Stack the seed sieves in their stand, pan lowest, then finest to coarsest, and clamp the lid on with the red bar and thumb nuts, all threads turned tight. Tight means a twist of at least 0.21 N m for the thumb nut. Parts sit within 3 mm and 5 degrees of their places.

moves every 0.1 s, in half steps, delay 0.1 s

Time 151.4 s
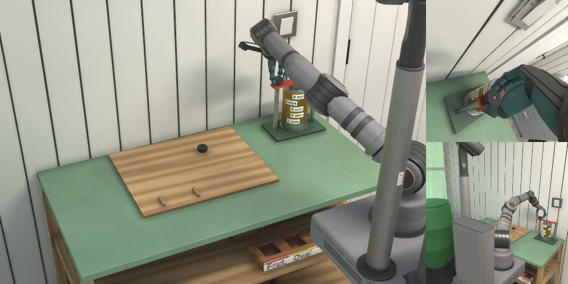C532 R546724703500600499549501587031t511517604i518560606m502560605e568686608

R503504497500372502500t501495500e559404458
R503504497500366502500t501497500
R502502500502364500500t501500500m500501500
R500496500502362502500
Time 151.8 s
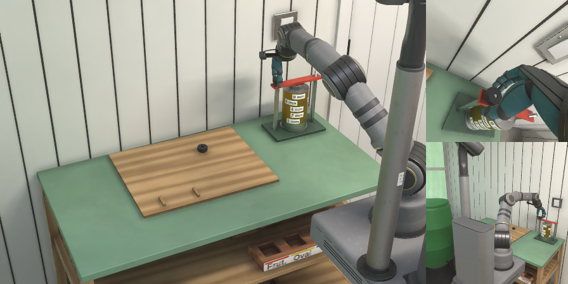C532 R547725702500600498473502596042t512512604i518566606m503566605e580672604

R500492500503362503500
R502490502501364504500
R502494502501368504500
R503496503499388506500
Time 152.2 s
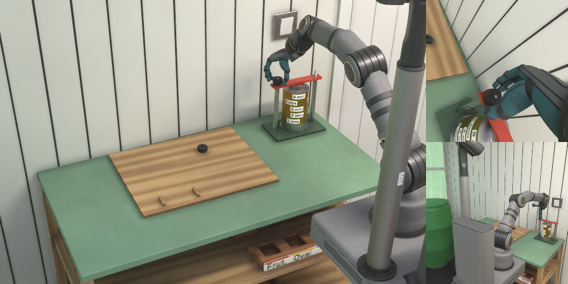C532 R546725702502600500407501538041t512512604i518566606m503566605e592675618

R504498501499428504500
R506498501499466504500
R504498499
hold
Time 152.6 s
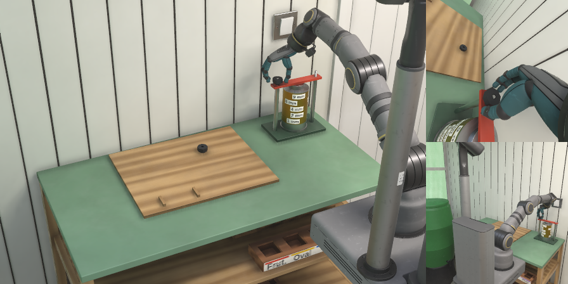C532 R547724702500600500401500516041t512512604i518566606m503566605e595684626

hold
R502500500500504500500t500505500i500495500m500495500
R502500500500508500500t500510500i500490500m500490500
R502500498500516500500t500512500i500487500m500488500
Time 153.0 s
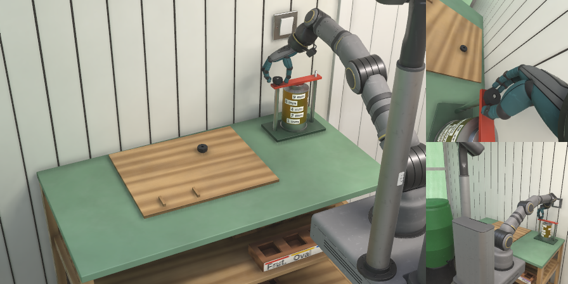C532 R547725702500600500402500518032t512517605i518561606m503561606e595683626

R500498500500530500500t500511500i500487500m500487500
R500498500500564500500t501501499i500497499m500500499e481444440
R500500500498600498500t502507498i499495498m500500498
R502500498498626498500t503514496i499494497m501499498
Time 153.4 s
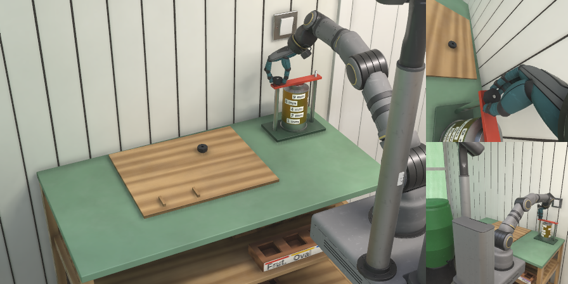C532 R546725702500600499418501557026t511519605i518557606m503557605e592675617

R502500498500636500500t503515496i499492497
R502500500502638500500t503515497i499490497m500495499
R502498500502636498500i499489497
R502498502502638498500t503513497i499488497e395560466
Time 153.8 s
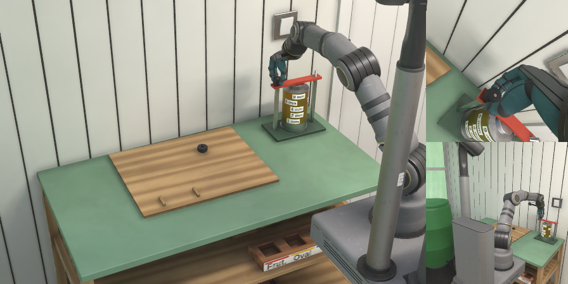C532 R547725702499600498476502597024t512521604i518558605m503557605e580671604

R502496502503636497500
R500496502503622497500
R500496502503604497500
R500498500502590498500
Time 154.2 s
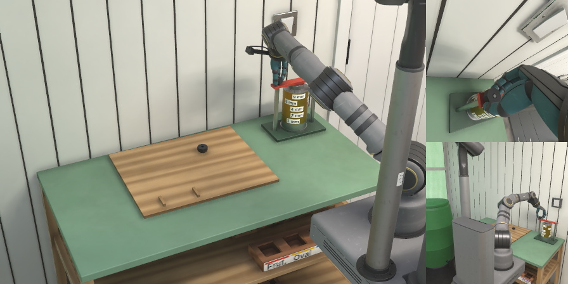C532 R547725703499600499554501584024t512520604i517557605m503556605e568686607

R502498500500564498500
hold
R502498498
R502498498500502500500
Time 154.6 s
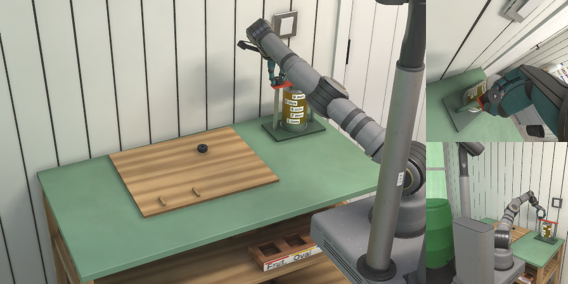C532 R547725702500600500571500571024t512520604i517557605m503556605e570695616

Rt502513497i500491498m501497499
hold
Rt501511498i500492498m500498499
R502498500500498500500t500505499i500497499m500499499
R502498500500494500500t500499500i499500500m499500500
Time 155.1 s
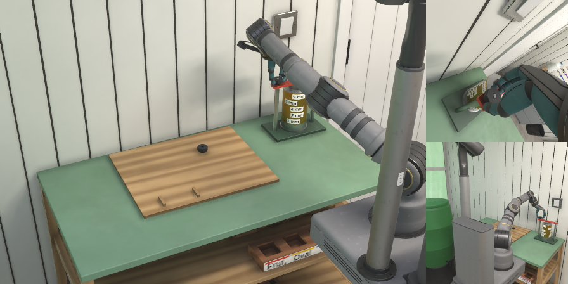C532 R547725702500600500571500571025t512520605i518557606m503556605e569694616

R502498500500486500500t500499500i499501500m500501500
R500498500500474500500t500498500i500502500m500502500
R500498500500444500500t500498500i500502500m500503500
R500498500500410500500t500496500i500505500m500505500
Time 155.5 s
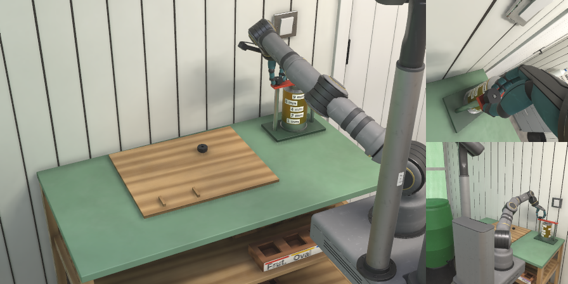C532 R547725703500600500559500581029t512517605i517560606m503558605e568689610

R502500498500382502500t500494500i500507500m500508500
R503502497500370502500t500496500
R502502498500364502500e590422502
R502500500502364500500m501501500
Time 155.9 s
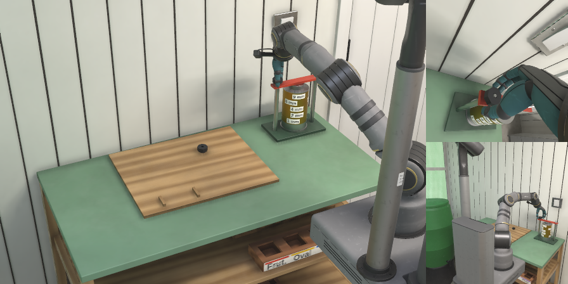C532 R547725702500600498489502599041t512512605i517566606m503566605e577673603

R502496500503362503500
R502492502503362505500
R502492502501364504500
R499494504501366504500
